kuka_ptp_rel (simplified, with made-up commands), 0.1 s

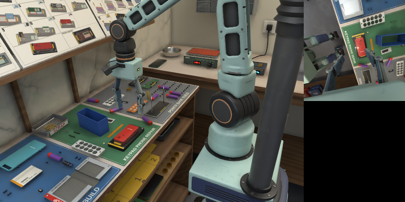R joints 26 3 28 121 -1 56 93, 393 13 167, 1 0 -100, 100 0 1, 80. Torso joints 328. Base. Camera -89 671 623, 45 -76 -47, -87 -49 -4

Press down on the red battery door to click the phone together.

END
